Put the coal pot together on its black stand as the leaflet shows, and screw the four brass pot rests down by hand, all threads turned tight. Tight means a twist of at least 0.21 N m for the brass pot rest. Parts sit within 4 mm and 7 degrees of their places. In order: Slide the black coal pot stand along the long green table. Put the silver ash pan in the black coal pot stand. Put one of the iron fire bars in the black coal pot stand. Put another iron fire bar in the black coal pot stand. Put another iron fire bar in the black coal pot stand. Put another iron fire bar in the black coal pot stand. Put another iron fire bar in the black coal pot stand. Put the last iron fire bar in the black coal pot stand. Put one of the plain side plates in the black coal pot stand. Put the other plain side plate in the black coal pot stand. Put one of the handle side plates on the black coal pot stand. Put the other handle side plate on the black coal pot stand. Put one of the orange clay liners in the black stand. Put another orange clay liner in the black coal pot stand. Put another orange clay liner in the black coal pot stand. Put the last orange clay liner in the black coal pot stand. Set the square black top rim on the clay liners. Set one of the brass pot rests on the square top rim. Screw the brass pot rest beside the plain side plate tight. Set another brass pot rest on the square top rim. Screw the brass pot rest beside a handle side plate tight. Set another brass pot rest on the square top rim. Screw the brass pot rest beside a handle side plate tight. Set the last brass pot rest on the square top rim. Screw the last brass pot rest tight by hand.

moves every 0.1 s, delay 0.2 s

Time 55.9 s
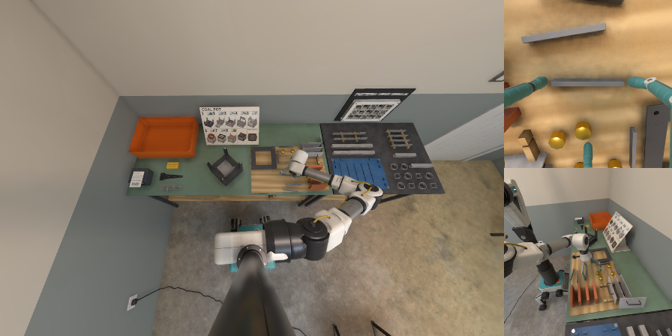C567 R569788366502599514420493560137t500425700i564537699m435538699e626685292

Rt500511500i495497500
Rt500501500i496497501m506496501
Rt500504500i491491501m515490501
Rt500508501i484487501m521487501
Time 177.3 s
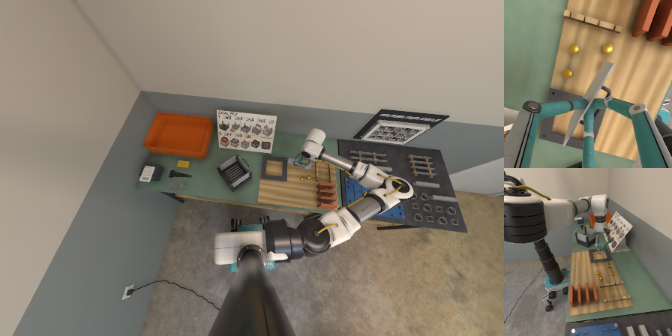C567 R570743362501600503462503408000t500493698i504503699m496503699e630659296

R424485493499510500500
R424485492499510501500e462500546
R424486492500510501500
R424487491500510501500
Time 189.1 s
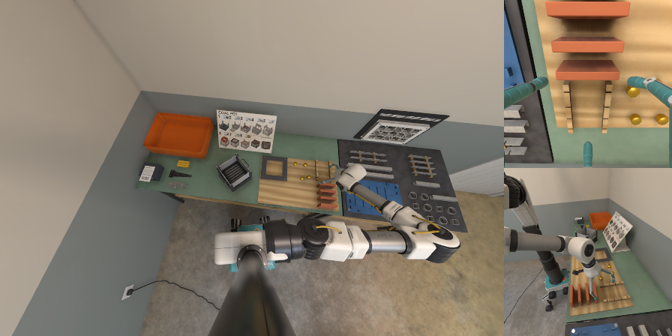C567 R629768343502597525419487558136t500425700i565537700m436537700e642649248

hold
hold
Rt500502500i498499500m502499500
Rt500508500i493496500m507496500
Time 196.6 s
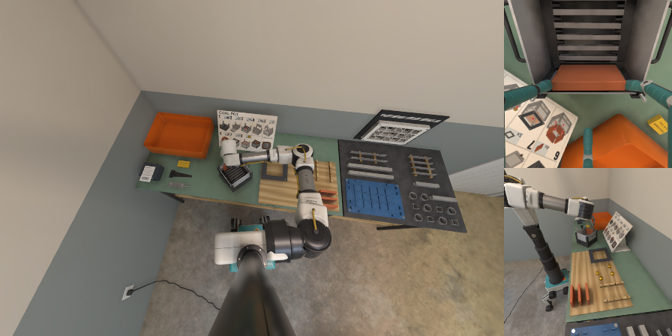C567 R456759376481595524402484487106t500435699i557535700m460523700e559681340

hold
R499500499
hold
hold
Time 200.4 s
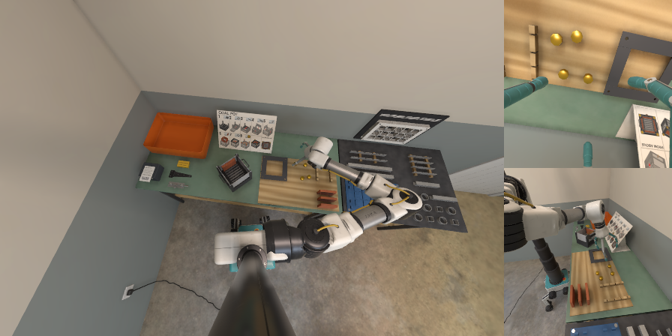C567 R587747367498597526411487543137t500425699i565538700m436537700e639658274

R559508452500507500500
R557509450500507499500
R555512449500507499500e501481440
R553514448499507500500
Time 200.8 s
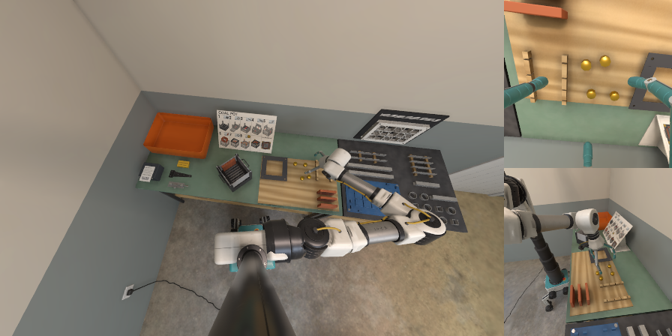C567 R607750352500596526415486550137t500425699i565538700m436537700e642652253

R547518451499506500500
R540521455499505500500
R528521467
R517517479500502500500
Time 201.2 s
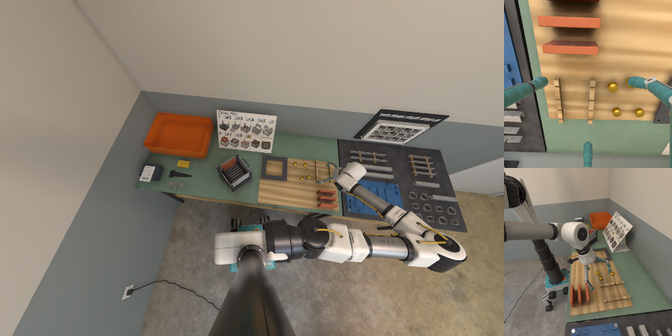C567 R623756336502597526418487556137t500425699i565538700m436537700e641646237

R508511489
hold
hold
hold
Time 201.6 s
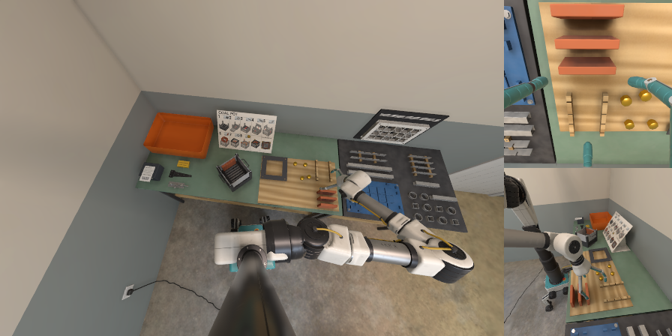C567 R628761331502597525419487558137t500425699i565538700m436537700e641644234

hold
hold
hold
R498499501
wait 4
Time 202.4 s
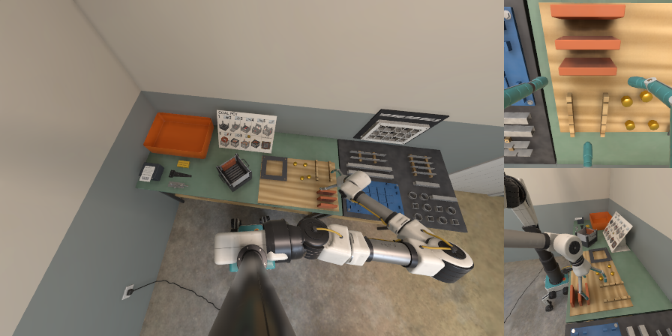C567 R628761331502597525419487558137t500425699i565538700m436537700e641644234

R498506499
R498514499
R498523499
R499528499
R499527499
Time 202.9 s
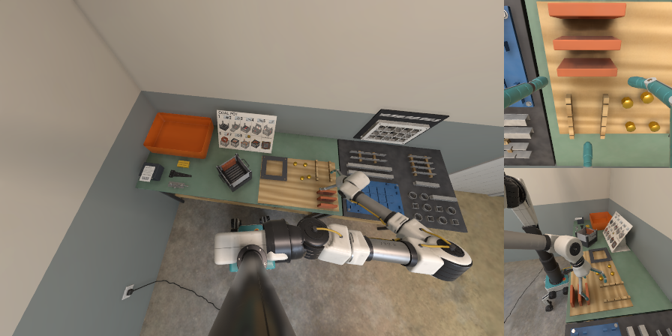C567 R627765332502597525419487558137t500425699i565538700m435537700e641645236

R499522499
R499513499
hold
R499502499
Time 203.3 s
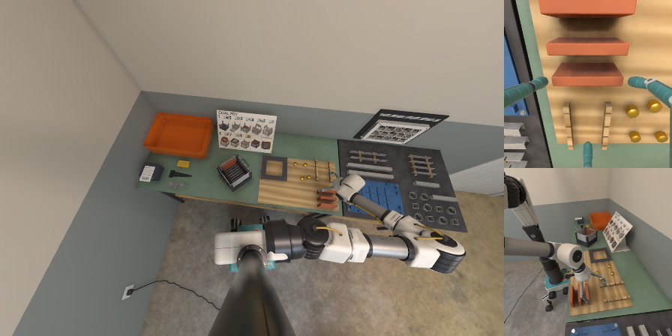C567 R627772331502597525419487558137t500425699i565538700m436537700e642647241

Rt500503500i498498500m502499500
Rt500509500i493496500m507496500
Rt500513500i490494500m510494500
Rt500512500i490494500m510494500
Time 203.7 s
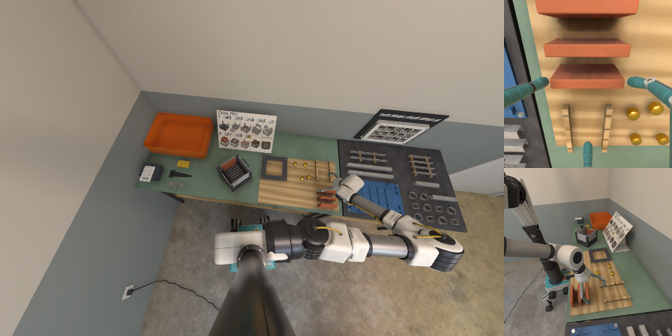C567 R627773331502597525419487558129t500429699i562536699m438535700e642647241

Rt500502501i497497501m502499501
Rt500505501i492492501m504498501
Rt500510501i486488501m510495501
Ri486489501
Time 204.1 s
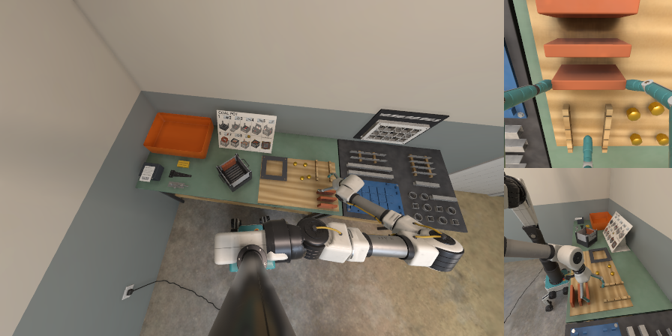C567 R627773331502597525419487558118t500433700i558535700m446531700e642647241

Rt500514500i484487500m509495499
Rt500514500i486486500
Ri487485500
hold
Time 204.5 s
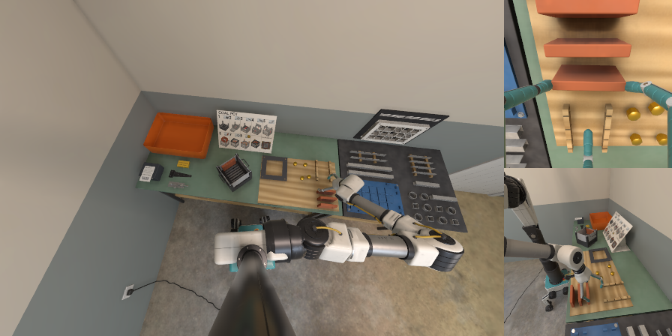C567 R627773331502597525419487558106t500435700i555536700m459524700e642647241

Ri488483500
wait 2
R499492499e500500494
R498485500e499500492
R497478502
R494474506500501500500i488482500
R486472518500502499500
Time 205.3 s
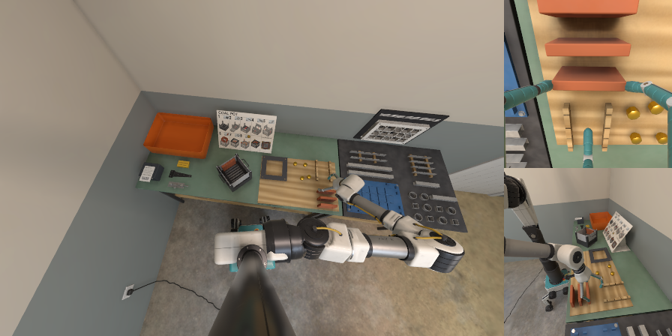C567 R627771331502597526420487558106t500435700i556536700m459524700e641647239

R478472531500504499500
R467474543500505500500
R459475551500507500500
R453476554500508500500
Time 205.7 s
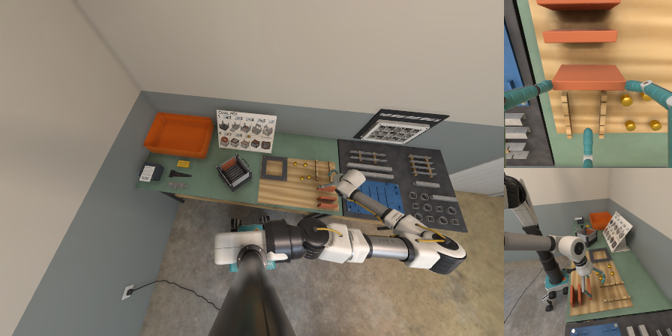C567 R623763338504597526421487560107t500435700i557536700m459524700e642649243

R449476554500509500500
R447477552500509500500
R445477550500509500500
R442478547500509500500e485514565
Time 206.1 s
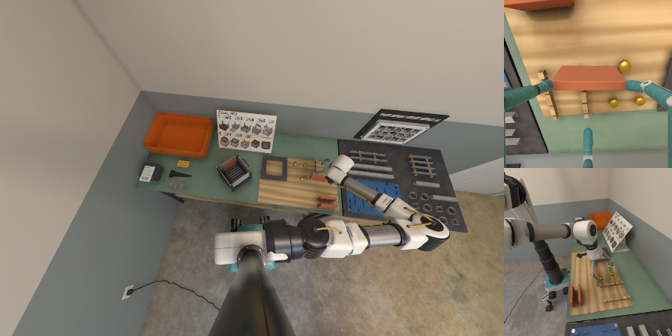C567 R609756355506597525427487567107t500435700i557536700m459524700e641655262

R439478544500510500500
R437478541500510500500
R435479537500511500500i488482500
R433480533500511500500
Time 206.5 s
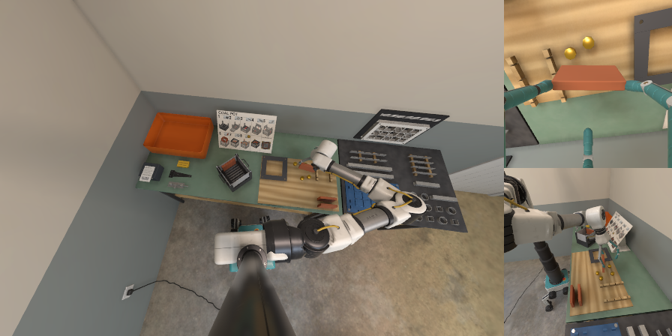C567 R591749371508597524434487574107t500435700i557536700m459524700e636660283

R431480530501511500500e463507562
R429481526501511500500e460504559
R428481521501511500500e456502557
R426482516500511500500e453501554
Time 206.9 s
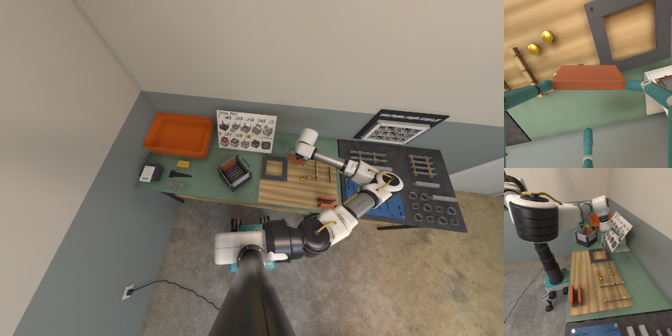C567 R570743382511597523444487582107t500435700i558535700m459524700e624663304

R425483511500512500500e450501551
R424485505500512500500e449502546
R424485501500512500500e447502542
R424487495500511500500e445503538
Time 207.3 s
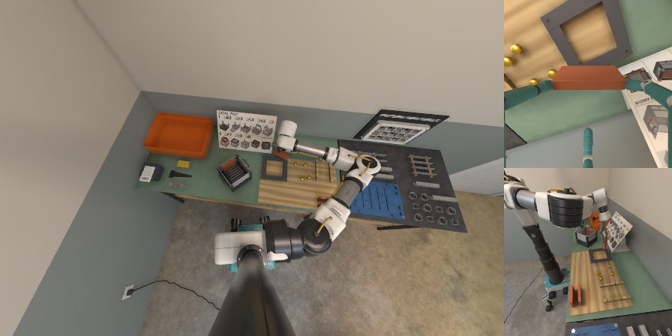C567 R547739388515597521455487589107t500435700i558535700m459524700e608663322

R424489489500511500500e442503535
R424492483501511500500e443504530
R425494478501511500500e443504526
R428497473500511500500e443505522
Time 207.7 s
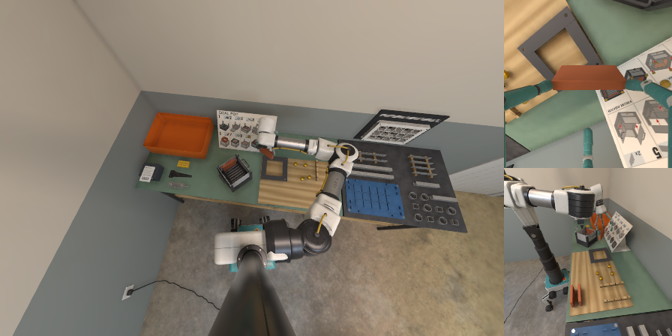C567 R523735387518597519467487594107t500435700i558535700m459524700e590664334

R431501469500510501500e445498519
R437507466500509501500e450495515
R447512467500508500500e456498511
R463516474e469504506
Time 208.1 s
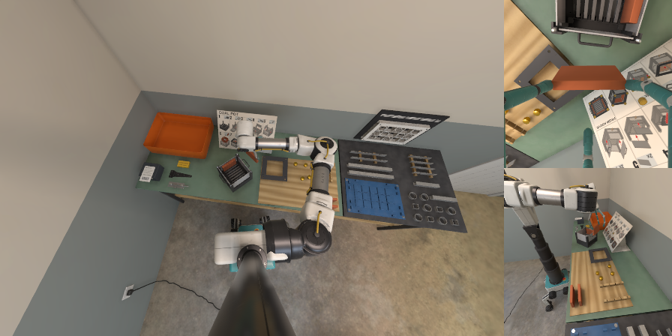C567 R500735378520596517479487597107t500435700i558535700m459524700e572664341

R478516483500503500500
R490511491
hold
R498501498500500501500
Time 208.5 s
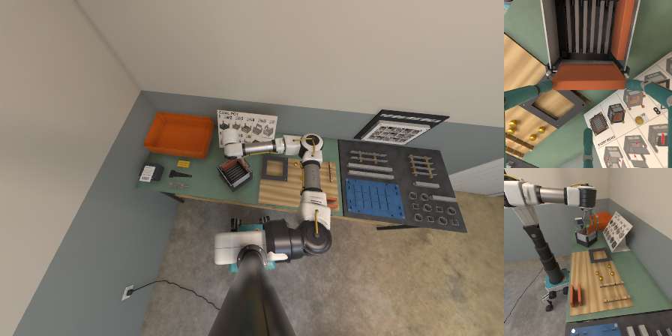C567 R489740371521596516485487598107t500435700i558535700m459524700e564666343

hold
R499498499
hold
hold
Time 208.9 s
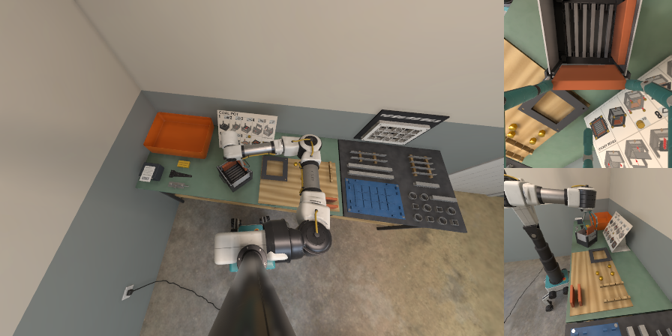C567 R488741370521596517485486598107t500435700i558535700m459524700e563666343

hold
R499498498
hold
hold
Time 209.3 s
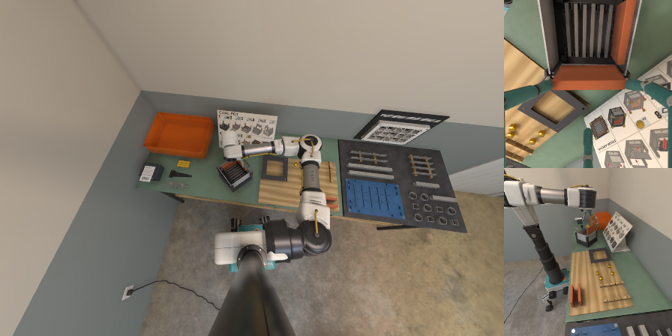C567 R488741370521596517485486598107t500435700i558535700m459524700e564666343

R500503498500501499500
R501509498501502499500
R501518498501502498500
R501525498502502498500
R501529499502501497500
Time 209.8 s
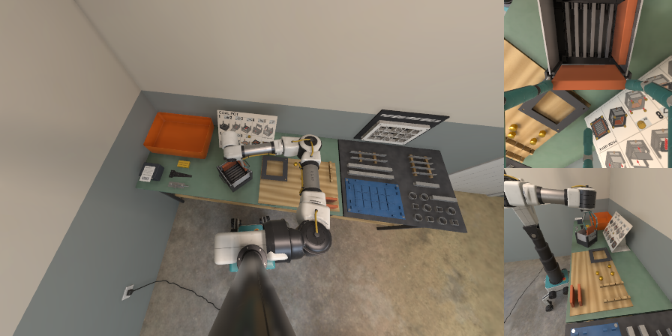C567 R489743370522596517486486598107t500435700i558535700m459524700e563668343

R501529499502501497500
R500526499
R500523499501500500500
R500517500500500502500
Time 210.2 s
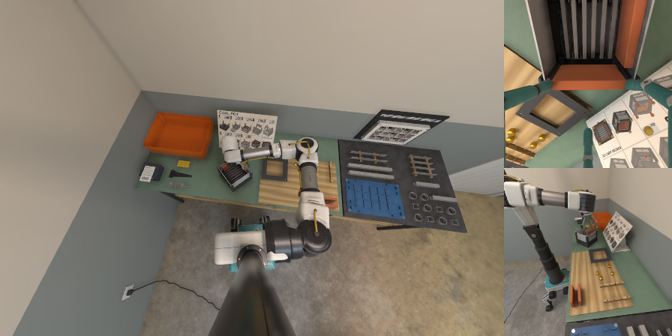C567 R490753370525595518487485598107t500435700i558535700m459524700e561673342

R501512500499500503500e506505498
R501508500498500503500e508503498
R501505500498500503500e507500499
R500502499498500503500e506501499
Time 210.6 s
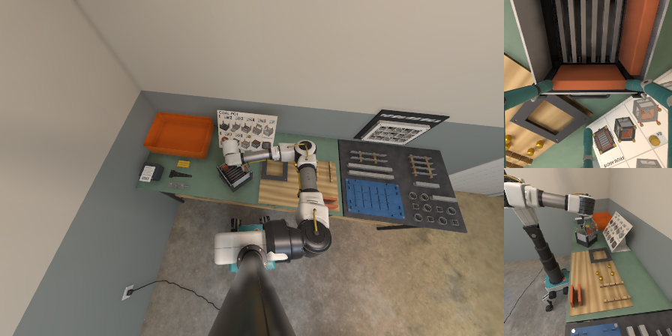C567 R490759371524595518488485598107t500435700i558535700m459524700e562675341

hold
hold
hold
Rt500507500i493492500
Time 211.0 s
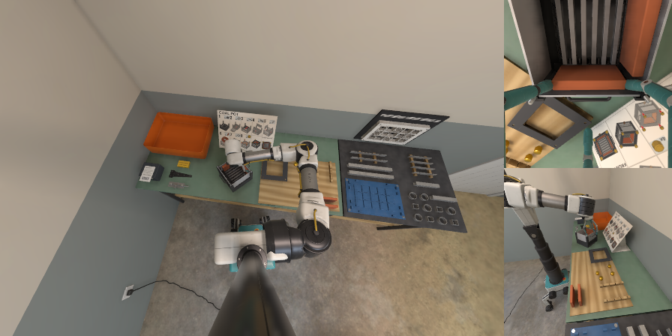C567 R490760371521596516488486598107t500435700i558535700m459524700e563675341

R499498499t500499500i500500501
Ri501500500m499501500
R499497499t500498500i501500500m498501500
R499491499t500498500i501500500m497502500
R500484499500500499500t500500501i500499500m499501500
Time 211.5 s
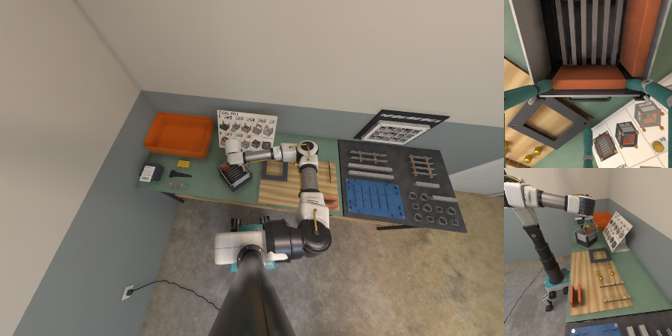C567 R490760371521596516488486598110t500433699i560536700m459524700e564675341

R503474501500499499500t500495500i505502500m493504500
R509468505t500490500i510505500m484509500
R524467514500496500500i508504500m480511500
R541469522500494500500t500497500i502501500
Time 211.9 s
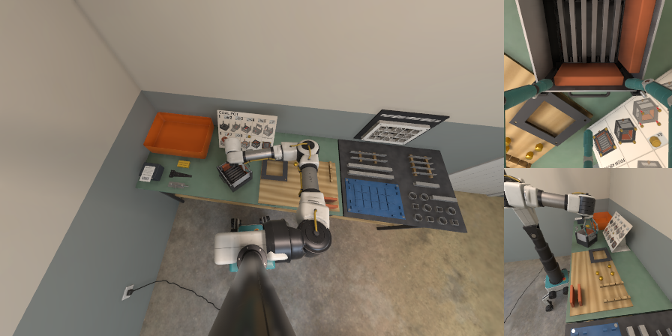C567 R491755371521596516487486598120t500429700i564537700m453528700e565672342

R557475526500491500500t500502500i498499500e553479489
R567481527500490500500i497498500e559480484
R572487522500489500500i497498500
R575491517500488500500
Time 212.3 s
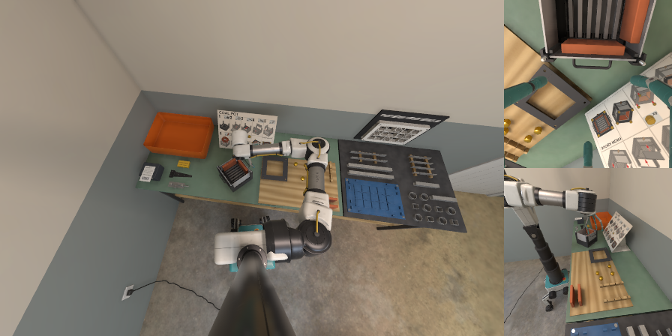C567 R504745378520596518480486597139t500424700i568539700m436537700e580666339

R577494511500488500500
R578496505500487499500e563491462
R578498498500487499500e563491456
R578500492500487499500e562492450
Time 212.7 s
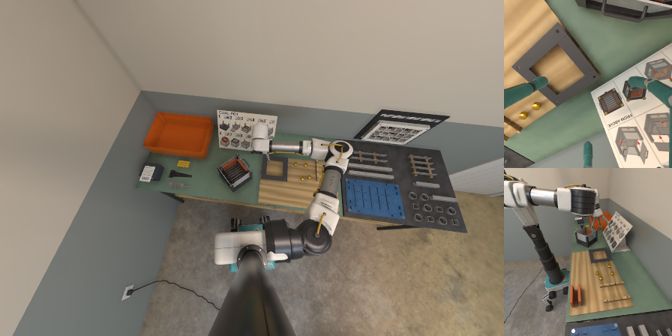C567 R528743384517597520468486594137t500425700i565538700m436537700e601662328

R577502486500487500500e559494445
R575503480500487500500
R573504474500488500500
R572505469500488499500
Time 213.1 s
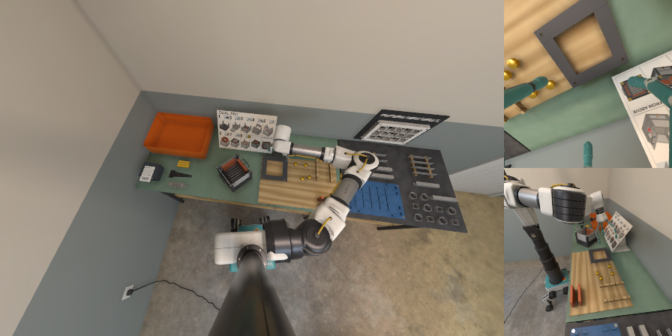C567 R554743382514597522454486588137t500425700i565538700m436537700e620660311

R570506464500488499500
R568507460500488499500
R565508456500488500500
R563508452499489500500
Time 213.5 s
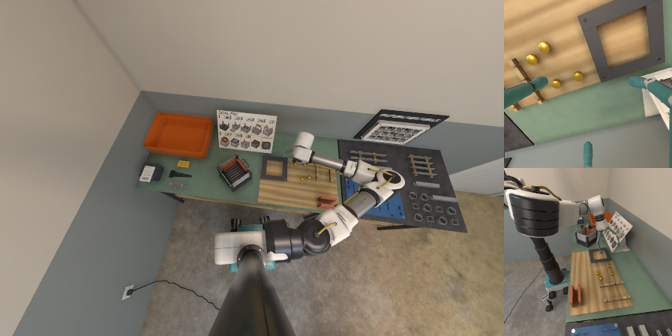C567 R577746372511596524442486580137t500425700i565538700m436537700e634659288

R560509448499489500500
R558509446500490500500
R555511443500490500500
R552511441500490499500e504485420
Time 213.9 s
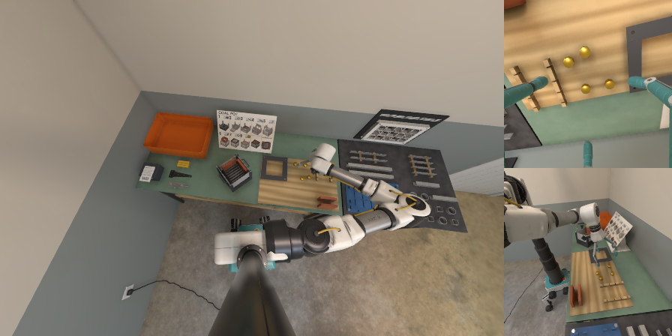C567 R597749357507597525432487572137t500425700i565538700m436537700e642655262

R549512439500491499500e498485422
R546514438500491500500e493484425
R541515439500492500500e489484434
R535516444500493500500e488485443
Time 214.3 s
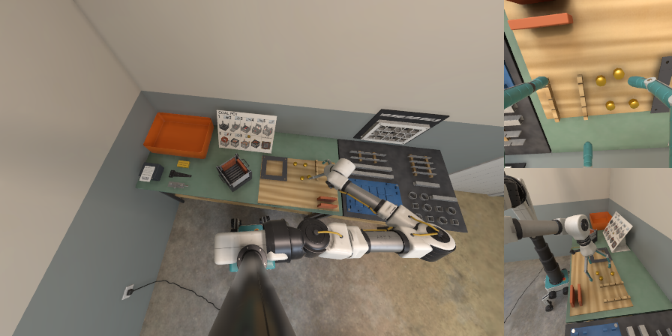C567 R614753339505597526425487564137t500425700i565538700m436537700e641650237

R525516456500495500500e490487462
R516514471e494491477
R508509485e497496491
R503505493
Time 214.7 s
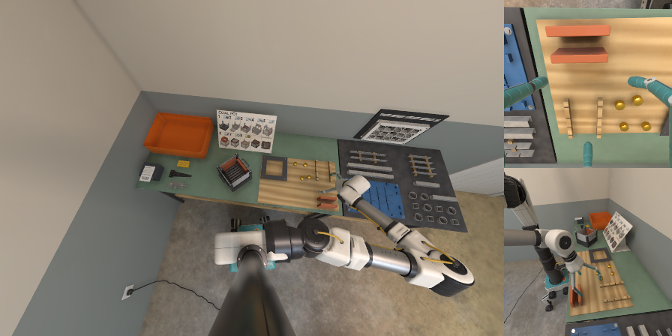C567 R625759322503596526420486558137t500425700i565538700m436537700e638646223

hold
hold
hold
hold
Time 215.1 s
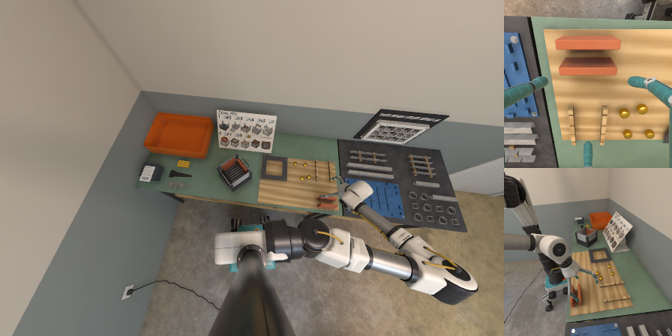C567 R626761320502597526420486558137t500425700i565538700m436537700e638645221

hold
hold
R498499501
hold
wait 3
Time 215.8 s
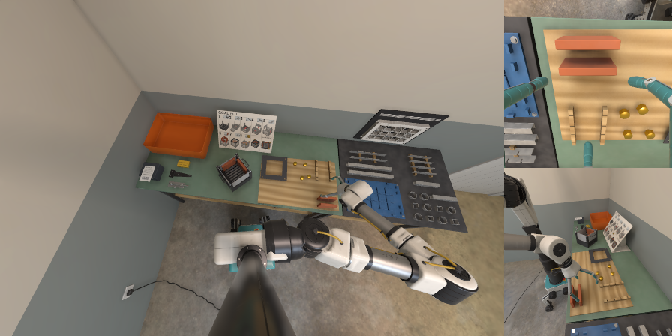C567 R626761320503597526420487558137t500425700i565538700m436537700e638645222

R498506500
R498514500
R498523500
R499528500
R499527499
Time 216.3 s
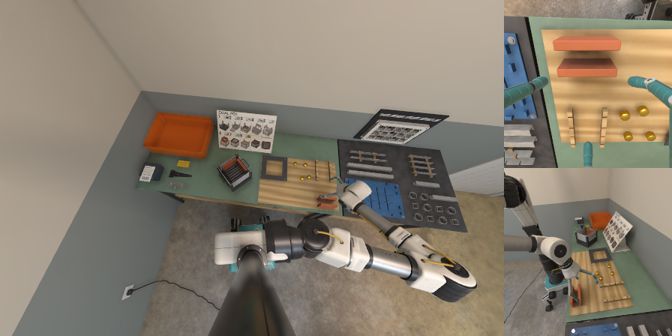C567 R626764320502597526420486558137t500425700i565538700m436537700e639646224

R498523500
R498514500
hold
R499502499
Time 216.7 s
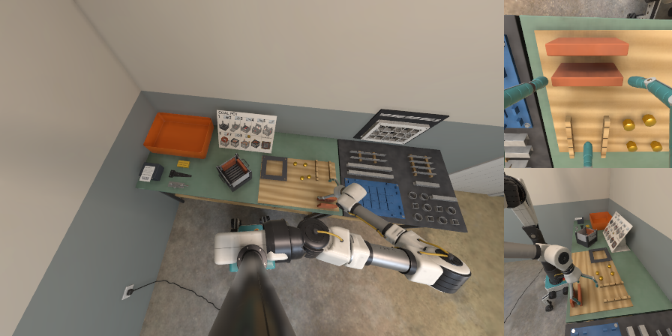C567 R626773320502597526420487558137t500425700i565538700m436537700e640648229

Rt500502500i498499500m502499500
Rt500508500i494496500m507496500
Rt500511500i490494500m510494500
Rt500511500i490494500m510494500
